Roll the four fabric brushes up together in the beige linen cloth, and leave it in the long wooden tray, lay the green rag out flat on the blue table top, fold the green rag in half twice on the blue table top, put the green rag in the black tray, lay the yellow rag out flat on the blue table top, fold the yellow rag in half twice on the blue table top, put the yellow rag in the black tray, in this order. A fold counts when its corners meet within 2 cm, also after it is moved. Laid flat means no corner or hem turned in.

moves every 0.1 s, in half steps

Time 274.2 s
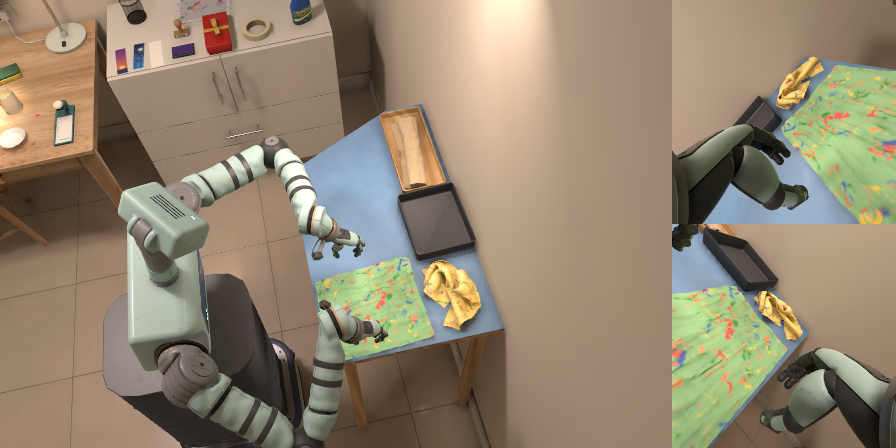C559 R488874388487599496595514528039t512514604i518565605m503565605e451859319 L476874450487599497403487482039t513487604i518435605m503435605e427837515

R494502498501496496500t500492500i500508500m500508500 L494498498
R491506495502490492500t500487500i500513500m500513500 L491500495501502498500
R488510492504484489500t500488500i500512500m500512500 L490500493501504496500
R486516491504480487500 L488502492502504494500
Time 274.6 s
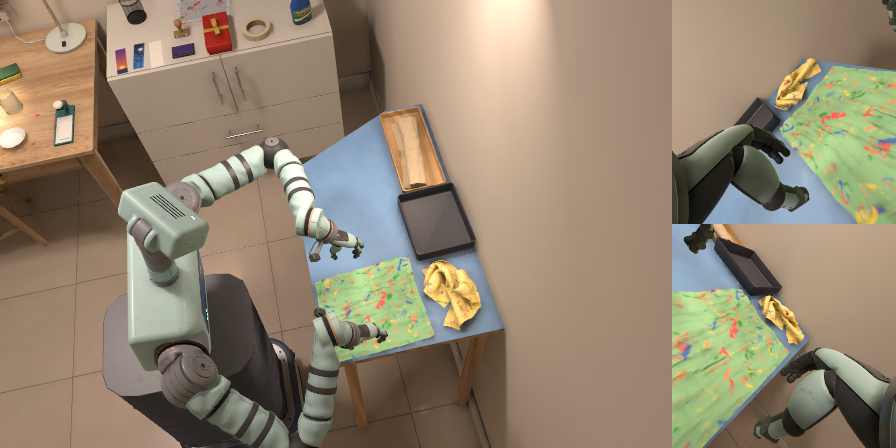C559 R487876386494600498593507537064t512501605i518578606m503578605e447864317 L475875449489599498402489483043t513488604i518433605m503433605e427838515

R484518491507478485500e455556490 L486502491500504494500
R484518491507478483500e449556488 L486502491500504494500
R485520493507478483500 L485502493502502494500
R485522493509478486500 L485504493501502496500
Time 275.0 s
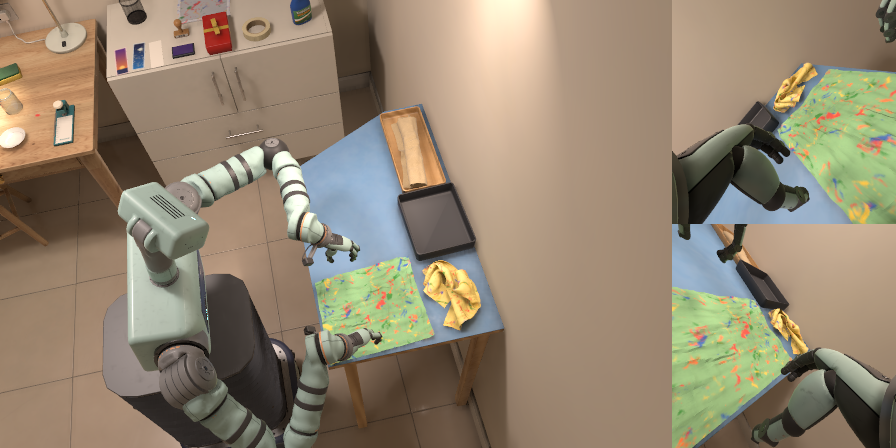C559 R484881385506600503585493552068t512499604i518579606m503579605e436875314 L472876448493600499401493486043t513488604i518433605m503433605e427839515

R483524495510478487500 L486504491500504494500
R483524495510478487500 L486502491500504494500
R485524495509478486500 L486502491502504494500
R484524497510478487500 L486504491502504494500
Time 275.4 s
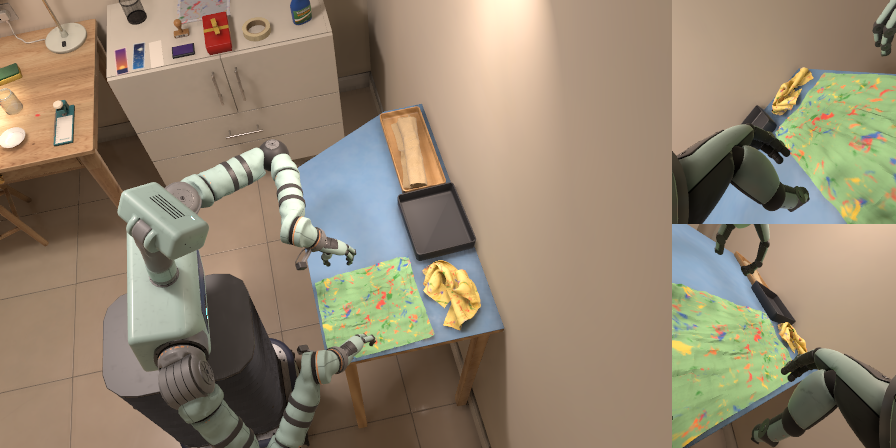C559 R481887384515598513574480565068t512499604i518579606m503579605e424883310 L470877446498600500401498489043t513488604i518433605m503433605e426841515

R484524499512478487500 L485504493499504496500
R481524500512476487500 L485502493499504496500
R480526504512476487500 L485502493502504494500
R481526507514476488500 L486504491502504494500
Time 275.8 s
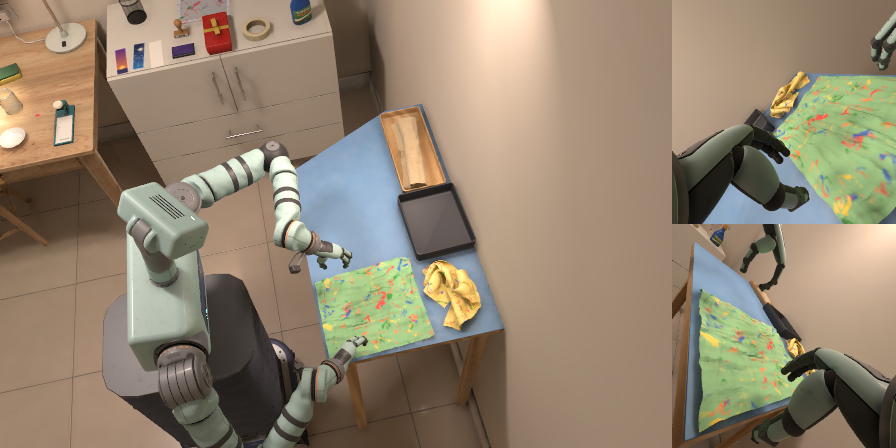C559 R478893385520594526558467574068t512499604i518579606m503579605e411887307 L467878444502600500400502492043t513488604i518433605m503433605e426842515

R481528507514478488500 L486504491500504494500
R486532506514480490500 L485504493499502496500
R491532503513480492500e473510500 L487502494499502496500
R494532500511484493500 L490502493499504496500
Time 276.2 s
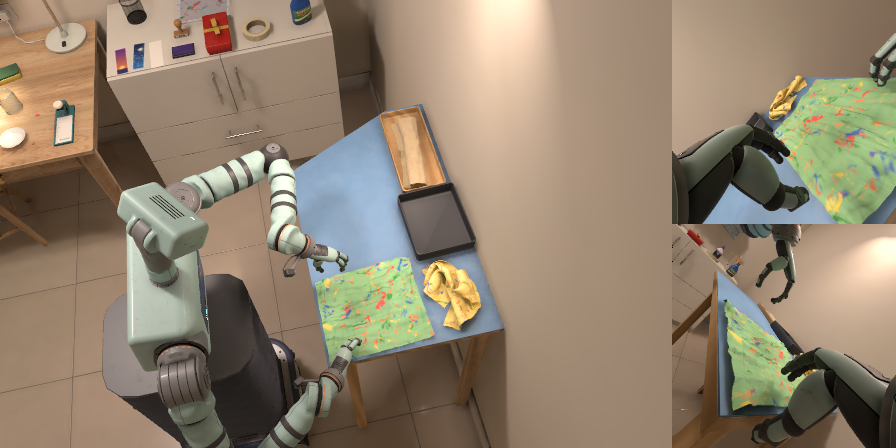C559 R475899386522590538545456578068t512499604i518579606m503579605e403890306 L465880443505600500400505494043t513488604i518433605m503433605e426844514

R496530501508490494500 L491502495501504496500
R498526499508492496500 L490500497
R498512499 L494498498501500498500
R498502499
